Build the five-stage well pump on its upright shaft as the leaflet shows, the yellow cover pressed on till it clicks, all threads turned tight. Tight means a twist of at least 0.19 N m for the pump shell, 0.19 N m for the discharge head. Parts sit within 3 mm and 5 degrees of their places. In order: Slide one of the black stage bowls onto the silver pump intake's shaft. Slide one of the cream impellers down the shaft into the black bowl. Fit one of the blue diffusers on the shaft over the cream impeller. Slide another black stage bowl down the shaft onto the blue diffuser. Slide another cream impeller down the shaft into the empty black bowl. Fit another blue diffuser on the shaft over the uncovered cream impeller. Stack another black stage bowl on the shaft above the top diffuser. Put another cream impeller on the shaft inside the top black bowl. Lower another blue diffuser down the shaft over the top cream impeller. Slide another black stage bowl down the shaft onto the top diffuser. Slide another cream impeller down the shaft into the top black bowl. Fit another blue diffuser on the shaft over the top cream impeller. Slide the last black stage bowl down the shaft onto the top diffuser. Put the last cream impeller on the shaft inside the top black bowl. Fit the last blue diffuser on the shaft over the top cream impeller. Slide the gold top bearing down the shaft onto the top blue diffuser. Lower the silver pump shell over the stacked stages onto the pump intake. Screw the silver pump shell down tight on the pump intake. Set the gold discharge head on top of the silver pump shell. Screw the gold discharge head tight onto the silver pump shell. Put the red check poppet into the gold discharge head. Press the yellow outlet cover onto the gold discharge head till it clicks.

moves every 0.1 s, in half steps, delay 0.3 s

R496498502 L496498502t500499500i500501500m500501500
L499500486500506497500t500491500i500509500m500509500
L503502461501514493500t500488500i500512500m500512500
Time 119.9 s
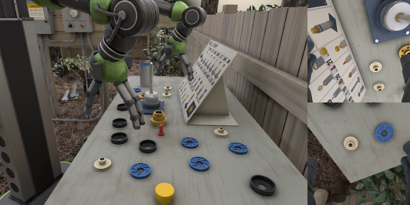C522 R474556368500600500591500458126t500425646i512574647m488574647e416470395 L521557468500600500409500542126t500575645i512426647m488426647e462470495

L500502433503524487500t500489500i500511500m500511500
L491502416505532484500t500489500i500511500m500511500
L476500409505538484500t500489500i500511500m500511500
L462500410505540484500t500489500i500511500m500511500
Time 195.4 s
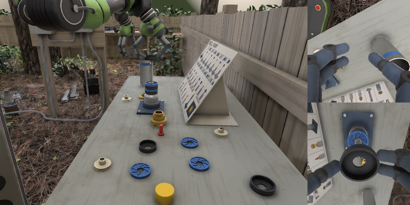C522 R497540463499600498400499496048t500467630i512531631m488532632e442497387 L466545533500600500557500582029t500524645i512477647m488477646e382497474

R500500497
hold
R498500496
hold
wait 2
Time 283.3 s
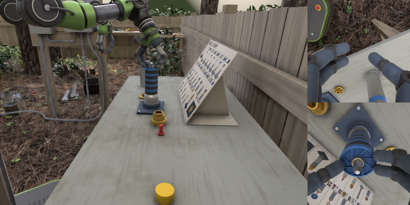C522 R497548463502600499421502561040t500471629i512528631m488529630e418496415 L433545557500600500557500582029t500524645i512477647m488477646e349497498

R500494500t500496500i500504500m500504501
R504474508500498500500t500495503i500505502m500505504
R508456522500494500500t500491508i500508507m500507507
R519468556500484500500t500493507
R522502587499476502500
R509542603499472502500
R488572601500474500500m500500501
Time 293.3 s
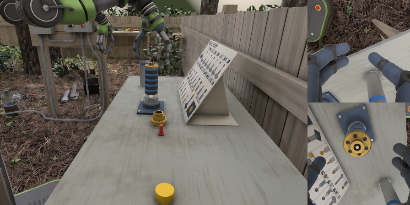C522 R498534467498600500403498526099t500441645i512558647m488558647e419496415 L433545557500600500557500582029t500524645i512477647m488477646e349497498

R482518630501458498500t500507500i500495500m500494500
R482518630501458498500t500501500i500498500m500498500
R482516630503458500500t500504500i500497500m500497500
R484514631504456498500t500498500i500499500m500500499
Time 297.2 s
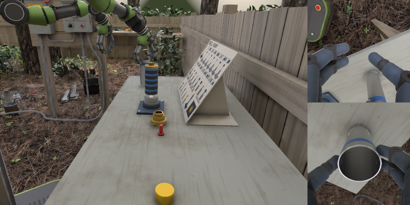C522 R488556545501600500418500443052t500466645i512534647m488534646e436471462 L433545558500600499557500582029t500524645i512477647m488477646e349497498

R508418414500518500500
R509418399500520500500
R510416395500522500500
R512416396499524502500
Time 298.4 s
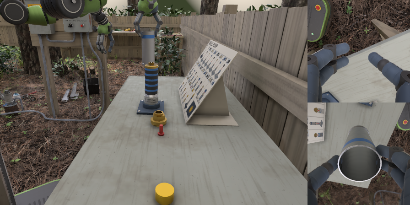C522 R493516503501600500404501473051t500466645i512534647m488534646e427490434 L433545558500600499557500582029t500524645i512477647m488477646e349497498

R513448395500522500500
R510470408500518500500
R507486428498514499500
R502496456497510500500
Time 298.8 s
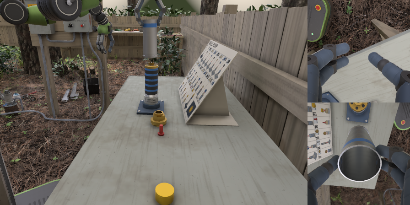C522 R496505484501600499401501487051t500466645i512534647m488534646e427492428 L433545557500600500557500582029t500524645i512477647m488477646e349497498

hold
hold
hold
hold
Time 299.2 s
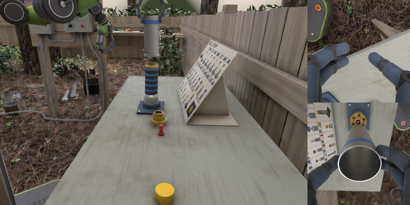C522 R497502473501600499400501495051t500466645i512534647m488534646e426493423 L433545557500600500557500582029t500524645i512477647m488477646e349497498

hold
hold
R496498499
hold
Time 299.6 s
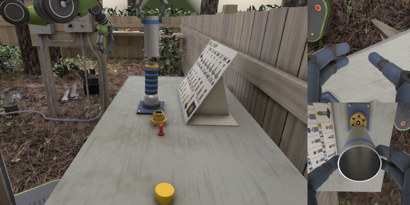C522 R497502473500600498400500495051t500466645i512534647m488534646e426493423 L433545558500600500557500582029t500524645i512477647m488477646e349497498

hold
hold
R499504476
R501512454502500501500
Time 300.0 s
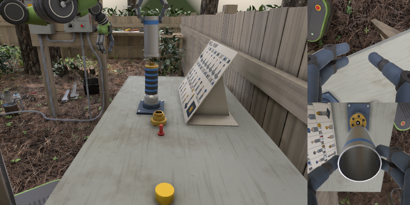C522 R497503473500600498400500495051t500466645i512534647m488534646e426493423 L433545557500600500557500582029t500524645i512477647m488477646e349497498

R501518444
R502520450502500501500
R501522467
R500520484
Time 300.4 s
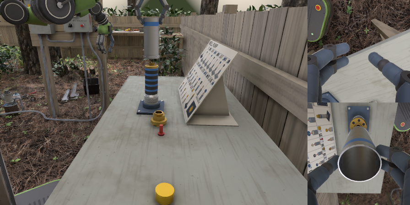C522 R497504468500600499400500495051t500466645i512534647m488534646e425494421 L433545558500600499557500582029t500524645i512477647m488477646e349497498

R498518496
R497514500500498500500
R497510500500488500500
R497506500500478500500
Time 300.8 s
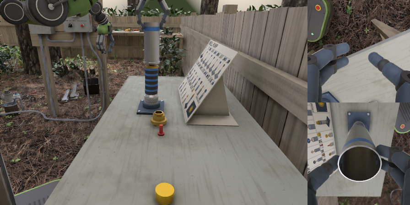C522 R498508463499600499400499495051t500466645i512534647m488534646e422495416 L433545557500600500557500582029t500524645i512477647m488477646e349497498

R497504497500470500500
R497502497500466500500
R497504497500466500500
R498504499500468500500
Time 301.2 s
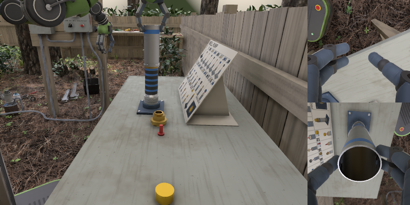C522 R498511463499600499401499487051t500466645i512534647m488534646e420496415 L433545557500600500557500582029t500524645i512477647m488477646e349497498

R500500500501478498500
R500496500501488498500
hold
hold
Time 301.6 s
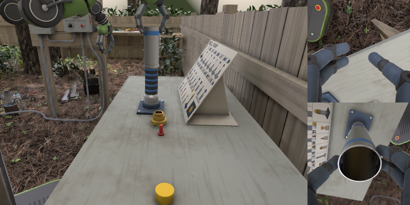C522 R498512463499600498405499468051t500466645i512534647m488534646e419496413 L433545557500600500557500582029t500524645i512477647m488477646e349497498

hold
R497514497
R497534497
R497548497
R495560496
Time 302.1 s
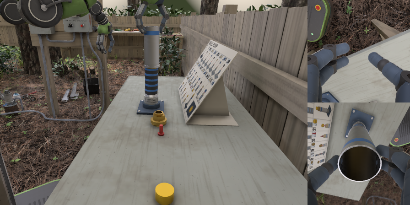C522 R498512463500600499406499465051t500466645i512534647m488534646e419496413 L433545557500600500557500582029t500524645i512477647m488477646e349497498

R495572493
R496572492
R501542496
hold
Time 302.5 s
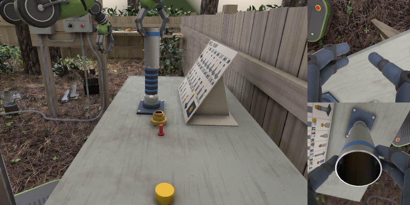C522 R498516464501600500406501465051t500465645i512532646m488533646e417496412 L433545558500600500557500582029t500524645i512477647m488477646e349497498

hold
hold
hold
R500506500
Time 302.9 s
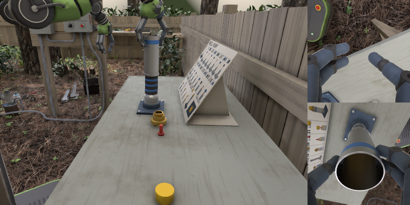C522 R498524463500600499406500465051t500466644i512533646m488535646e415497410 L433545557500600500557500582029t500524645i512477647m488477646e350497498

R500498497502500501500
R500498497
R501500498
hold
